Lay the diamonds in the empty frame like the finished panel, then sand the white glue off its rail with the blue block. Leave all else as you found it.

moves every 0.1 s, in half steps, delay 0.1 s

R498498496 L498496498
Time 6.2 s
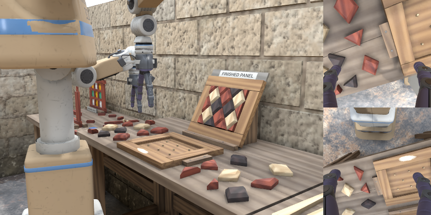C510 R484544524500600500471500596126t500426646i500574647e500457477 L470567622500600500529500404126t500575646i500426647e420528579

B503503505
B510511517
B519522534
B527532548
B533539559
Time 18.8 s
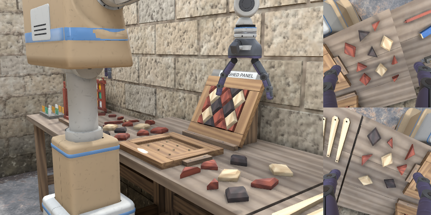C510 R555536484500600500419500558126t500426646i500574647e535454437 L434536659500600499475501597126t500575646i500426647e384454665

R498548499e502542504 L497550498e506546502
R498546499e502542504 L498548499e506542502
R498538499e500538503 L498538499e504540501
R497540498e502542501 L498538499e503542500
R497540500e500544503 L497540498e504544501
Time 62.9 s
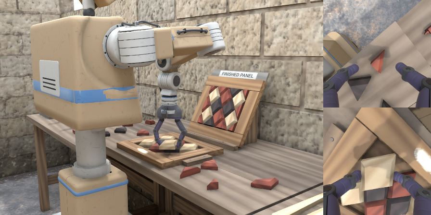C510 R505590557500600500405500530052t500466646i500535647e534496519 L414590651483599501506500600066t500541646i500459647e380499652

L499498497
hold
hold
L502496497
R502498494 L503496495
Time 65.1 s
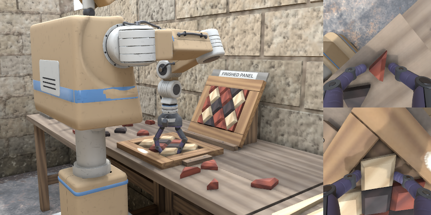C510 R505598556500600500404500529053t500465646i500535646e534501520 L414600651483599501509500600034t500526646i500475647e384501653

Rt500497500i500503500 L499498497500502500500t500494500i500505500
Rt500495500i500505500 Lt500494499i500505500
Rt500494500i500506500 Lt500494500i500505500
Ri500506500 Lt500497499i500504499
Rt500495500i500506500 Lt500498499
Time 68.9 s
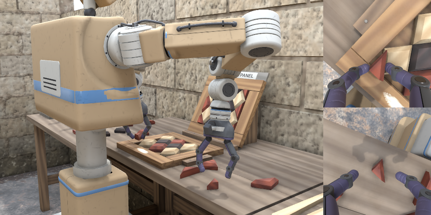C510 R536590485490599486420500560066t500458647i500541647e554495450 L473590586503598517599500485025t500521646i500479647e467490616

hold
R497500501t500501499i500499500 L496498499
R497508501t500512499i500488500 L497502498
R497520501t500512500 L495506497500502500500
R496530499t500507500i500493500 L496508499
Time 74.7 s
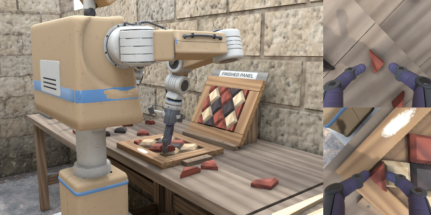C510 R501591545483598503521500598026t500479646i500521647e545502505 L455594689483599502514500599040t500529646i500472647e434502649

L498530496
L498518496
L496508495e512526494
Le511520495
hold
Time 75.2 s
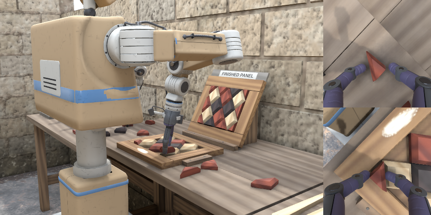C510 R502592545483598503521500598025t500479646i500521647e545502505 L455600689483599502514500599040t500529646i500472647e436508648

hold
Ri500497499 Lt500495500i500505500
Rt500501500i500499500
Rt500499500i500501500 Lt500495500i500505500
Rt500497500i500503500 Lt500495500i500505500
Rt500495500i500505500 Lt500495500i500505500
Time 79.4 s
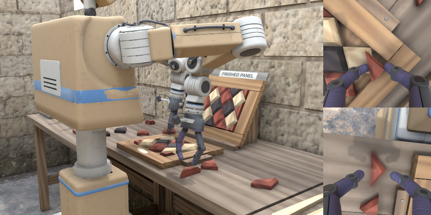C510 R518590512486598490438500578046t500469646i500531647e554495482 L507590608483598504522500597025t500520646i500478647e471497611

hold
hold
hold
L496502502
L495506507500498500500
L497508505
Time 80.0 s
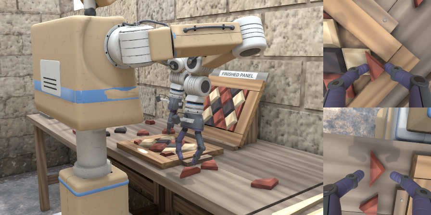C510 R518590513486598490438500578046t500469646i500531647e554495482 L507591609482598504522500597025t500520646i500478647e470497612

L496506502
L496502499499500497500
L496500499
hold
hold
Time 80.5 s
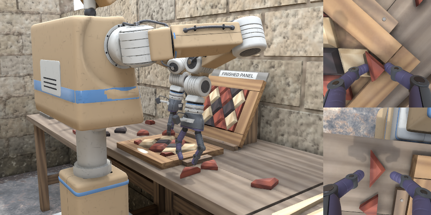C510 R518590513486598490438500578046t500469646i500531647e554495482 L507592610483599504522500598025t500521647i500479647e470498612

R497498501 Li500502500
L496498499t500499500i500501500
Lt500501500i500499500
Lt500503500i500497500
Lt500505500i500494500
Lt500510499i500489500
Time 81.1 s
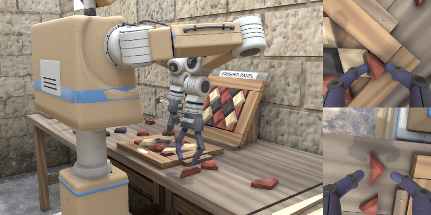C510 R518590513486598489438500578046t500469646i500531647e554495482 L507592610483599504522500598030t500524647i500478646e470498612

Lt500507499i500488500
Li500487501
Li500489501
Li500492501
Li500494501
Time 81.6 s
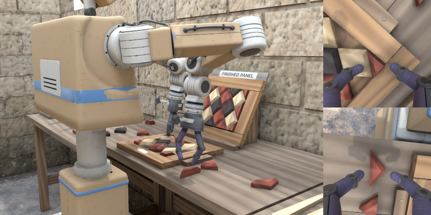C510 R518590513486598489438500578046t500469646i500531647e554495482 L507592610483599503522500598049t500531646i500466646e470498612

L496498499
L496496499i500497501
L496494499
L496490499i500500501
L494484501i500505500
L492478504500502500500i500506500
L479478517499510497500i500505499
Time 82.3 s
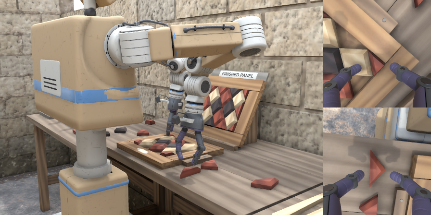C510 R518590513486598489438500578046t500469646i500531647e554495482 L507590610483599504522500598049t500531646i500466647e469496613

L460482533499522494500
L433490558498536492500i500502500
L412496575495548489500
L402500586491556489500
L401504585491556489500e391480588
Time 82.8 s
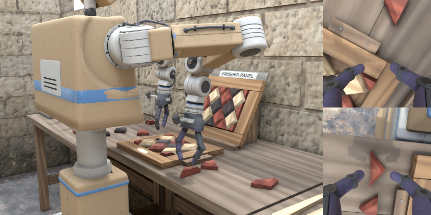C510 R518590513486598490438500578046t500469646i500531647e554495482 L492587624492600505550500587044t500531646i500470647e451489637

L408510578491552492500e391494573
L421510565493544493500e402514559
L449506543495528497500e435520535
L473504522498516499500e467512516
L490502508e492508504
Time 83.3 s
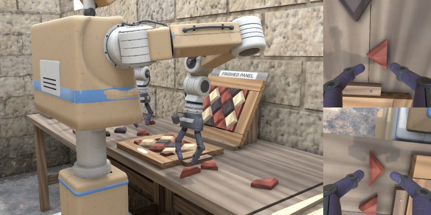C510 R518590513486598489438500578046t500469646i500531647e554496482 L474590640500600500578500563044t500531646i500470647e429490650

L497498501
hold
hold
hold
hold
L501496496
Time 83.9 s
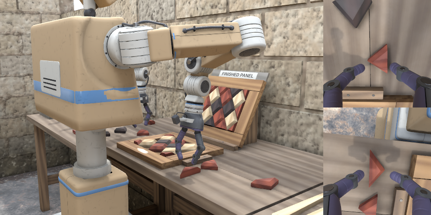C510 R518590513486598489438500578046t500469646i500531647e554496482 L473590641500600500579500561044t500531646i500470647e429490650

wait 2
L499498497
hold
L498500499t500506500i500494500
L498508499
L498520499
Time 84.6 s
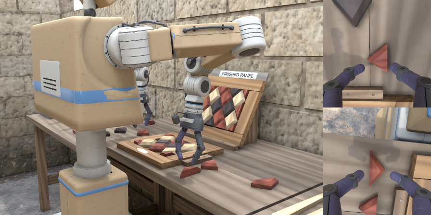C510 R518590513486598489438500578046t500469646i500531647e554496482 L473591641500600500579500561050t500534646i500468647e429491650

L499532497i500497500
L499538497
L497532498
L498522499
hold
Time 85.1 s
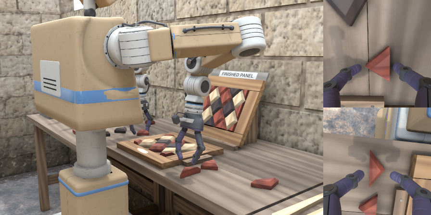C510 R518590513486598489438500578046t500469646i500531647e554496482 L473599641500600500579500561056t500537646i500464647e431497650

hold
L499498497
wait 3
Lt500495500i500505500
hold
L498498499t500495500i500505500
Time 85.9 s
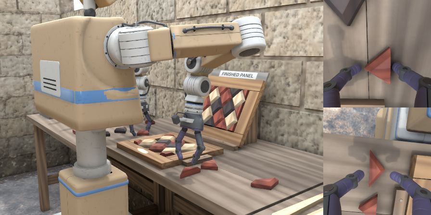C510 R518590513486598489438500578046t500469646i500531647e554496482 L473600641500600500579500561051t500533646i500466647e431497650

Lt500495500i500505500
Lt500495500i500505500
Lt500495500i500505500
Lt500499500i500502500
Lt500499499i500504499
L498494499t500498499i500505499
L498488499
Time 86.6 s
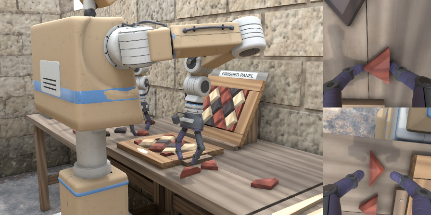C510 R518590513486598489438500578046t500469646i500531647e554496482 L473600641500600500579500561043t500529646i500469647e431497650

L499472497
L498452496
L504444491
L514450480
L534462458500502500500
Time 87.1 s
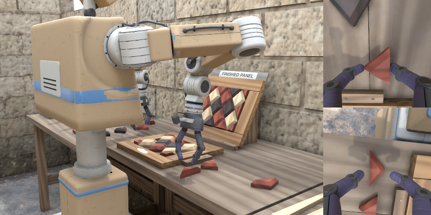C510 R518590513486598489438500578046t500469646i500531647e554496482 L474591640500600500579500561043t500529646i500469647e430491650

L560476430
L578490408500504500500e590496450
L588498393e605506432
L589502391500504500500e602514422
L591506388498504499500e597520411
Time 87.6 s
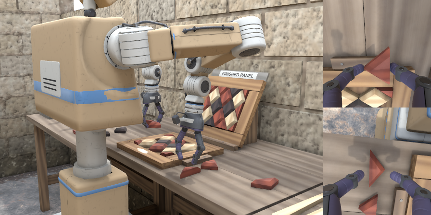C510 R518590513486598489438500578046t500469646i500531647e554495482 L493587619500600500581500559043t500529646i500469647e453491636

L586510396498504499500e585520405
R497498498 L574510410
L558506430501504498500
L533502459
L511502484
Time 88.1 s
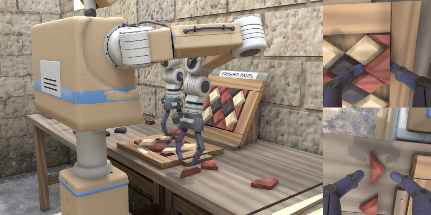C510 R518590513486598490438500578046t500469646i500531647e554495482 L512590596499600500583500556043t500529646i500469647e469495615

hold
hold
L496498502498500499500
hold
hold
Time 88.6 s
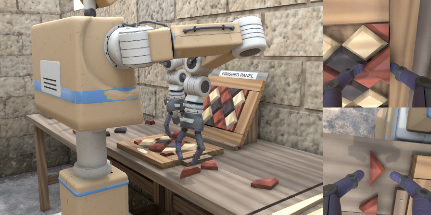C510 R518590513486598489438500578046t500469646i500531647e554496482 L513590595500600500583500556043t500529646i500469647e469495614

hold
hold
L494498501
hold
L496496502
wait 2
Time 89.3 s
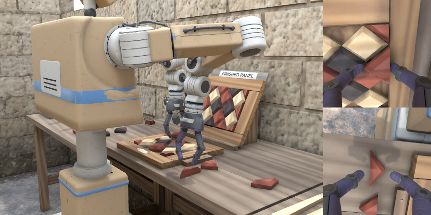C510 R518590513486598489438500578046t500469646i500531647e554496482 L513590595500600500583500556043t500529646i500469647e469495615

R497508501t500499500 L497504501
R496520499 L499508502
R496532499498500499500 L500510500
R497538501 L498508499
R496532502 L496504499
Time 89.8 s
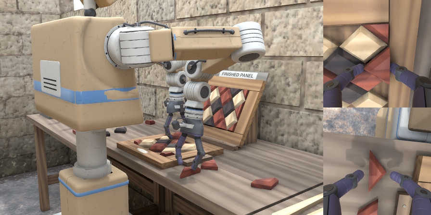C510 R518597513486598489438500578047t500468646i500531647e554501484 L514593595500600500583500556043t500529646i500469647e469497614

R497520501
R496508499
hold
R497498501
hold
Rt500505500i500495500 Lt500498500i500503500
Lt500499500i500501500
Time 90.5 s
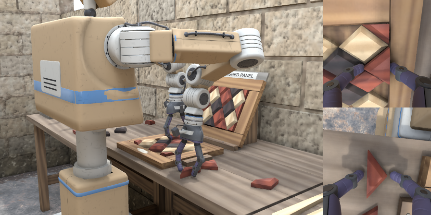C510 R518600513486598489438500578046t500468646i500531647e554503484 L513593595500600500583500556043t500529646i500469647e469497614

Rt500505500i500495500 Lt500501500i500499500
Rt500505500i500495500 Lt500503500i500497500
Rt500505500i500495500 Lt500505500i500495500
Rt500505500i500494500 Lt500507500i500493500
Rt500502499i500496499 Lt500505500i500493500
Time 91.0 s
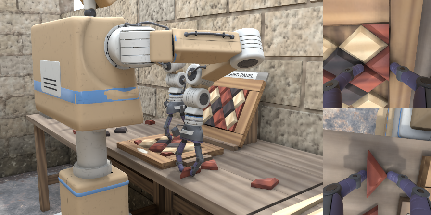C510 R518600513486598489438500578033t500475647i500525647e554503484 L513593595500600500583500556049t500533646i500468647e469497614

Li500492500
Li500492500
R497490501 L496496499
R497480501 L496492499i500492500
R497462501 L494484501i500493501
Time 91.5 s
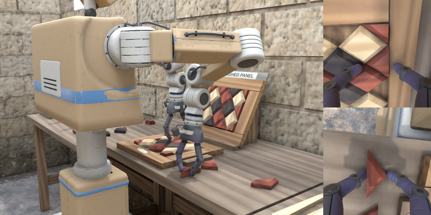C510 R518599513486598489438500578033t500475646i500525647e554502484 L513593595500600500583500556057t500537646i500464646e469497614

R498446503 L492478504500502500500i500494501
R497444515500502500500e497454505 L480478515502512501500i500502500
R495454535 L461480532503524502500i500505500
R495474574500502500500 L437484556504540501500
R496490609500504500500 L417488574506556502500i500503500
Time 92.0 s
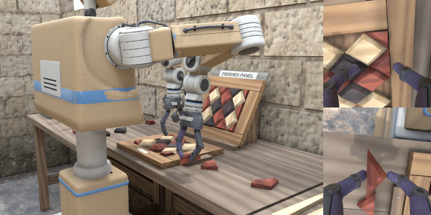C510 R518588518487599489439500579033t500475646i500525647e552493489 L508588600499600502589500545059t500537646i500461647e464491622

R494500629500506500500 L409492583506562502500i500502500
R495506635500506500500 L405494585508564503500e433468566
R495508628 L401496585508566503500
R497508607501504498500 L401500585507566500500e407496572
R498508567 L405504582507564500500e392524576
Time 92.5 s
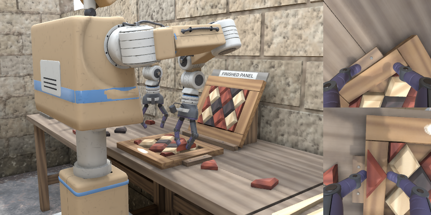C510 R517589552485598489442501582033t500475646i500525647e538496515 L484587622502600508599499489057t500537646i500463647e443485642

R498506535 L403506584508566498500e373538573
R499502512 L402506586508568498500e360538559
L403506584508566498500e352538542
R502498497503500499500 L412506575507560497500
L428506562505550496500e373532508
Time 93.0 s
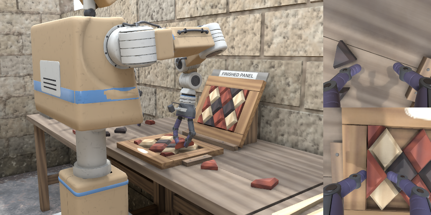C510 R517590559486598489443501582033t500475646i500525647e535497518 L459589645510599511576499435057t500537646i500463647e406494655

R501498496 L453502540504534498500e415526500
L473502522503518499500e461512497
L490498508503508499500e491502499
Le500502500
hold
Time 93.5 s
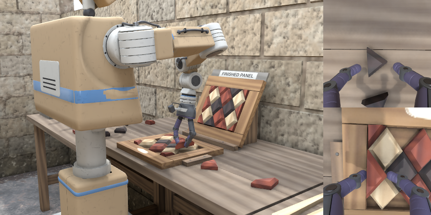C510 R517590559486598490443500582033t500475646i500525647e535497518 L450590654514598510560500420057t500537646i500463647e393497655

hold
hold
hold
R501498496 L501496496
R500498493 L503496495
L503496495
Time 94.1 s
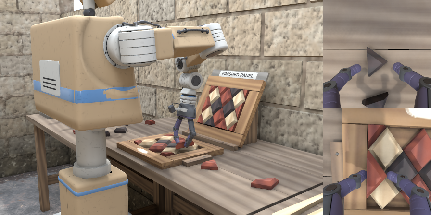C510 R517590559486598490443500582033t500475646i500525647e536497518 L450590653514598510560500420057t500537646i500463647e394497655

L501496496
hold
R499496497
R499498497 L499500497
R501502498 L499512497
R499506497 L498524499
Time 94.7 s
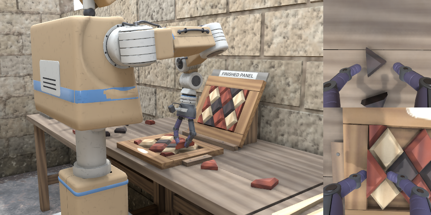C510 R517590559486598490443500582033t500475646i500525647e536497518 L451591653514598510560500420057t500537646i500463647e394497655

R499506497 L498532499
R499506497 L498534496
L498526496500500500500
L499516497
L499506497
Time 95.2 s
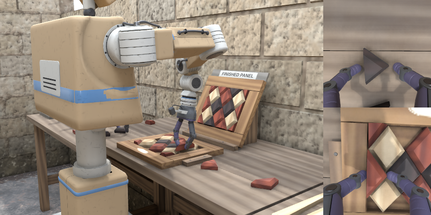C510 R517592559486598490443500582033t500475646i500525647e535498518 L450599653514599510560500420057t500537646i500463647e396501656

hold
hold
Rt500501500i500498500 Lt500495500i500505500
Rt500501500i500499500
Rt500498500i500502500 Lt500495500i500505500
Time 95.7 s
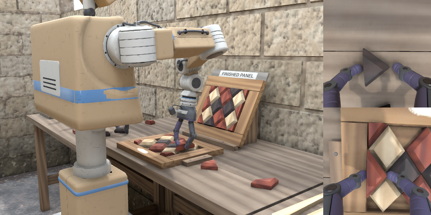C510 R517592559486598490443500582034t500475646i500525647e535498518 L450600653514599510560500420050t500533646i500466647e396501656

Rt500496500i500504500 Lt500495500i500505500
Rt500492500i500508500 Lt500495500i500505500
Rt500492500i500508500 Lt500495500i500505500
Rt500495500i500507500 Lt500498499i500504499
Ri500507500
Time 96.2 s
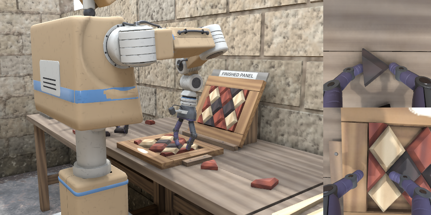C510 R517592559486598490443500582048t500466646i500530647e535498518 L450600653514599510560500420043t500529646i500470647e396501656

Ri500507500
Ri500508500
R497498498 L499494497
R498494496 L499490497
R499490494i500504501 L499478497
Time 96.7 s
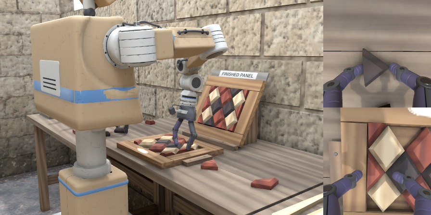C510 R517592559486598490443500582055t500465646i500537646e535498518 L450599653514599510560500420043t500530646i500470647e396501656

R501482496i500499501 L499458497
R505478489i500497500 L501446491500496500500
R514478473502500497500i500496500 L508448478500490500500
R528484452505500493500 L518460456500478500500
R548492426506500492500e548480434 L534474426501462503500
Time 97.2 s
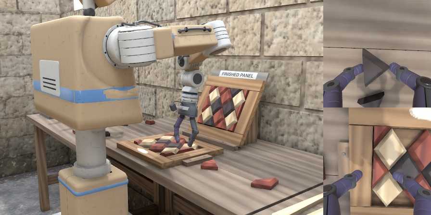C510 R520588554488599492443500582053t500465646i500535647e540495512 L452589649514598511567499425043t500530646i500470647e397497655

R561498408507498490500 L546484398501446503500e632476496
R566502400508498488500 L552490383500436500500e662478476
R562506402507498490500 L553494376500432500500e679472448
R554506414507498490500 L554498372498428499500e678470421
R543508430506498492500 L554500372500428500500e664472399
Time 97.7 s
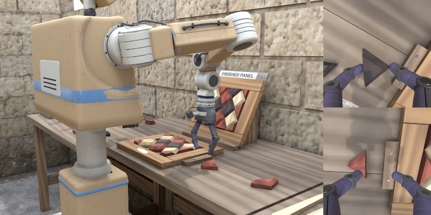C510 R537589531497600499442500581053t500465646i500534647e552491487 L465587620505598517596500472043t500530646i500470647e439489646

R526506455 L553504374500430500500e637490393
R512502479499500497500 L552504375498430499500e610492386
R502500494499500497500 L552508375498430499500e590502383
L550506384498434499500e567514396
R497496501 L544506394498442499500e549510407
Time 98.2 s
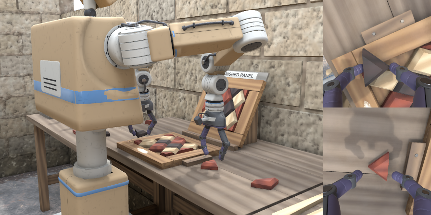C510 R541590524500600500441500581053t500465646i500534647e554492481 L479589588494598517594500534043t500530646i500470647e467489615

L534506414498452499500e534506422
L521504449498470499500
L508500478498486499500
L500498493
L498498499
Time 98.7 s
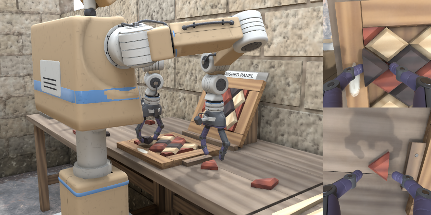C510 R541590524500600500441500581053t500465646i500534647e554492481 L485590575490598514583500556043t500530646i500470647e472490604

L497498501
hold
hold
hold
R496496502 L495498504
R495496504
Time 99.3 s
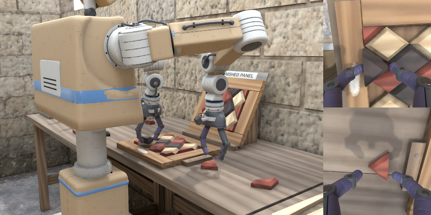C510 R541590524500600500441500581053t500465646i500534647e554492481 L485590575490599514583500556043t500530646i500470647e472490604

L495498504
hold
L497498501
hold
R497504501t500498500i500502500 L498500499
R497514501 L498506499
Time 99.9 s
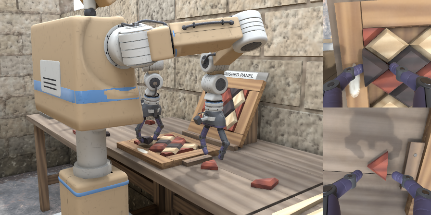C510 R541591525500600500441500581053t500465646i500535647e554492482 L485590575490599514583500556043t500530646i500470647e472490604

R497526501 L498508499
R498536499 L497508501
R497536498 L497506501
R497528501
R497516501
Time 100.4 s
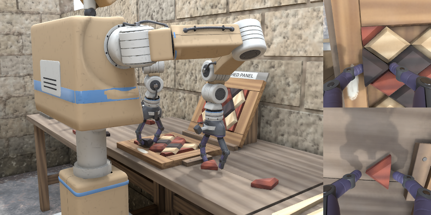C510 R541599525500600500441500581056t500464646i500536647e554498483 L485593575490599514583500556043t500530646i500470647e473492604

R497504501
hold
hold
Rt500505500i500495500 Lt500499500i500502500
Lt500501500i500501500
Rt500505500i500495500 Lt500502500i500498500
